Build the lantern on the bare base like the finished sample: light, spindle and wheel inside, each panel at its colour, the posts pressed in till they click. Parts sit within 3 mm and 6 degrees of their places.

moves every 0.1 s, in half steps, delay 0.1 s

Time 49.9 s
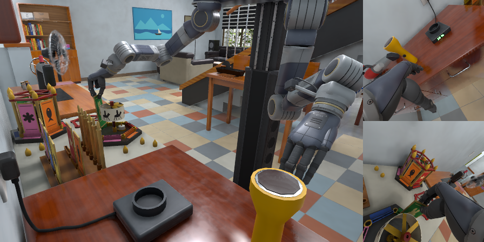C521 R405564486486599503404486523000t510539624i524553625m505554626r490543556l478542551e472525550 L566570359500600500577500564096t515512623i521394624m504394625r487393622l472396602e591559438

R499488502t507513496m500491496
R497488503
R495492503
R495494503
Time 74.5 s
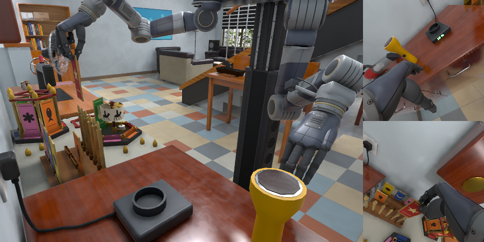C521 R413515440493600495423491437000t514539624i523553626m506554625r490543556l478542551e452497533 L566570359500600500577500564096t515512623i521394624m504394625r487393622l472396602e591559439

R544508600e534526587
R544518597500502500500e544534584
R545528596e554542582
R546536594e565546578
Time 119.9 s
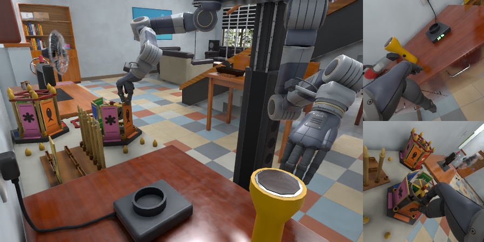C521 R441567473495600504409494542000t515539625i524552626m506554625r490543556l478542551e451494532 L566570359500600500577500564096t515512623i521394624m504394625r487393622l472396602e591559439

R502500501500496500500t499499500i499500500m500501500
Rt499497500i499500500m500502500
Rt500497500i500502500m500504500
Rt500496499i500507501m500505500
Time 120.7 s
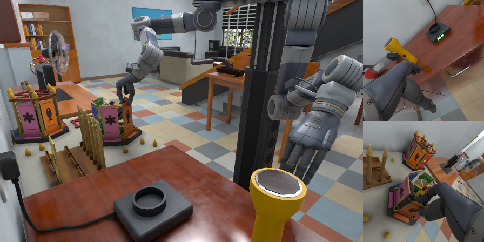C521 R441567473495600504408494539009t514533624i523556626m506559625r490541559l478541553e452493533 L566570359500600500577500564096t515512623i521394624m504394625r487393622l472396602e591559439

Rt500502500r500500504l500500503
Rt500501500i500498499r500500502l500500502
Rr500500502
hold
Rr500500502l501500501
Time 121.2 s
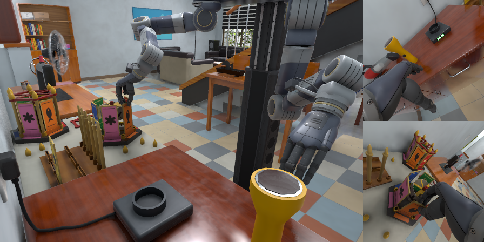C521 R441567473495600504408494539009t515535625i524558626m506558625r490541566l479540559e452493533 L566570359500600500577500564096t515512623i521394624m504394625r487393622l472396602e591559439

hold
hold
Rl500499501
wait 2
Rt500496500i500504500m500504500
hold
Rm500504500
hold
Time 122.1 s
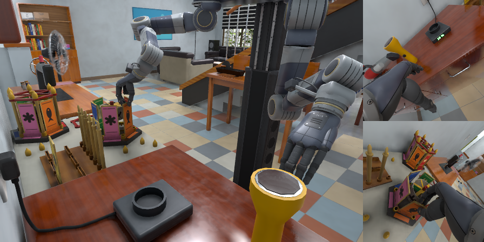C521 R441567473495600504408494539015t515532625i524562625m506562625r490541566l479539560e452493533 L566570359500600500577500564096t515512623i521394624m504394625r487393622l472396602e591559439

hold
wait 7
R503486500e498488496
R501472498e497480500
R496462492e497480497
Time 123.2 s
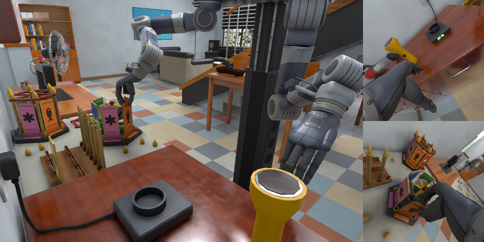C521 R441565473495600504408494539017t515531625i524562626m506563625r490541566l479539560e451491532 L566570359500600500577500564096t515512623i521394624m504394625r487393622l472396602e591558439

R493454481500498500500t500499500i500501500e495478493
R485446461500490500500e493470484
R478442445500480500500e494468474
R472444431499472502500e495466472
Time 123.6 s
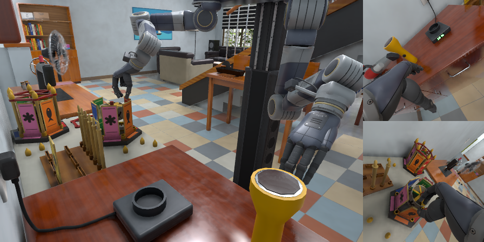C521 R438554467495600503406494534018t515530625i524563626m506563625r490541566l479539560e450485529 L566570359500600500577500564096t515512623i521394624m504394625r487393622l472396602e591559438

R468454420499466502500e496472465
R466466413499464502500e495480462
R466478411500462500500e496488458
R465490408499462502500e498494456
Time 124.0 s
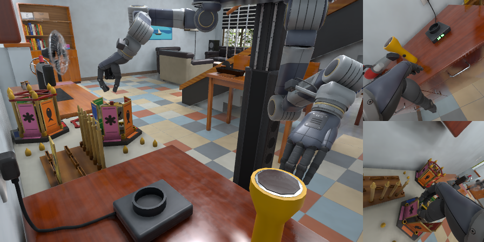C521 R430545448494600502401494509018t515530625i524563626m506563625r490541566l479539560e449480520 L566570359500600500577500564096t515512623i521394624m504394625r487393622l472396602e591558439

R468502408497464500500
R467510409497464500500
R467516409499462502500e502520452
R468524410499462502500e505518444
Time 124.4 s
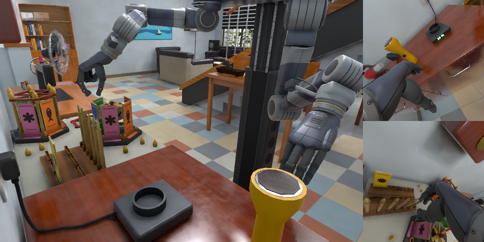C521 R422546427494600500402494480018t515530625i524563626m506563625r490541566l479539560e449483509 L566570359500600500577500564096t515512623i521394624m504394625r487393622l472396602e591559438

R471530410499464502500
R471534410497464500500
R471536413497464500500
R475534421497468503500
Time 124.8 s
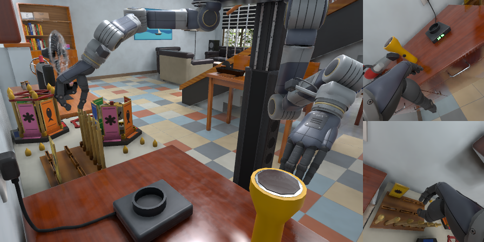C521 R415553407495600498412494454018t515530625i524563626m506563625r490541566l479539560e452489496 L567570359500600500577500564096t515512623i521394624m504394625r487393622l472396602e591558439

R479532429499472502500e524530434
R482530438497480500500e528526432
R486526446497488500500
R491520461499494502500
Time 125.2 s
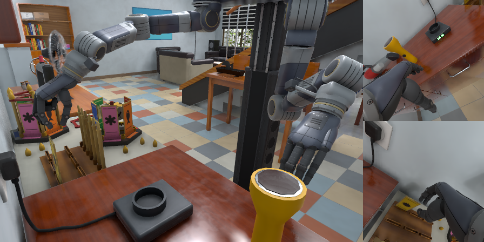C521 R410559391495600496422494438018t515530625i524563626m506563625r490541566l479539560e458495482 L566570359500600500577500564096t515512623i521394624m504394625r487393622l472396602e591559439

R497514479
R498506493
hold
R502500504
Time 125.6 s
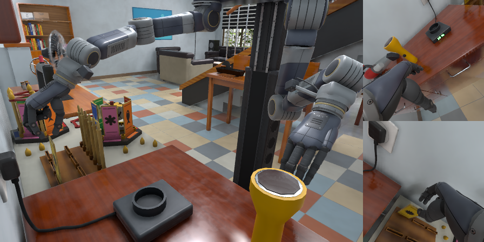C521 R409562386495600496423493437018t515530625i524563626m506563625r490541566l479539560e461497477 L567570359500600500577500564096t515512623i521394624m504394625r487393622l472396602e591559439

hold
hold
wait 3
R502498504
hold
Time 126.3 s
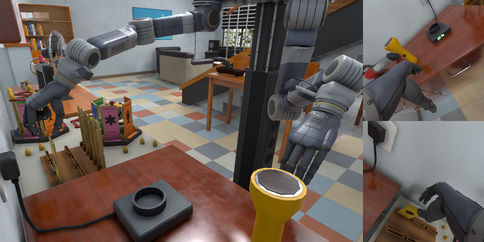C521 R409562386495600495423493437018t515530625i524563626m506563625r490541566l479539560e461497477 L567570359500600500577500564096t515512623i521394624m504394625r487393622l472396602e591559439

R502498504
hold
hold
R503508505
R505520507t500505500i500495500m500496500
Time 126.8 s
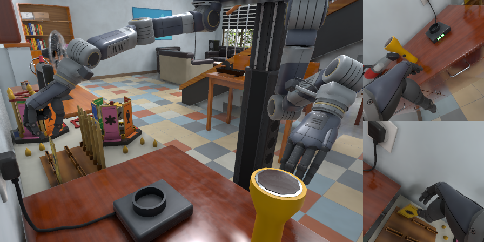C521 R409562386495600495423493437018t515530625i524563626m506563625r490541566l479539560e461497478 L567570359500600500577500564096t515512623i521394624m504394625r487393622l472396602e591559439

R503526505t500506500i500494500
R502526504i500494500m500495500
R502520504t500505500i500494500m500495500
R503512503t500505500i500494500m500495500
